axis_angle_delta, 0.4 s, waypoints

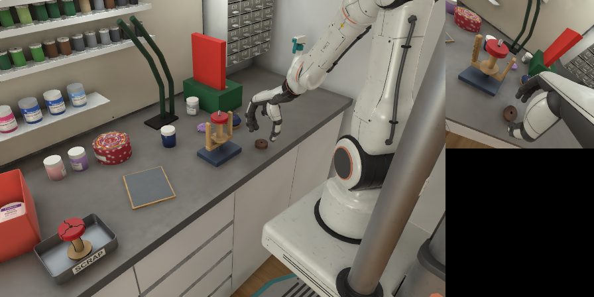R 489 -137 69, 0 1 -100, 100 1 0, 68, tips 21 22 176, 34 111 178, 9 111 178, -14 58 94, -30 56 85. Base. Camera -167 606 687, 62 -53 -58, -64 -76 0

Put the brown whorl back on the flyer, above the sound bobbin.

position: 0.1 0.0 -0.6; rotation: -0.63 -0.30 -0.72 0.5; gripper: 6.5; thumb: 0.0 0.3 0.0; index: 0.0 -0.3 0.0; middle: 0.0 -0.3 0.0; ring: 0.0 0.0 0.0; little: 0.0 0.0 0.0
base: 0.0 0.0 0.0
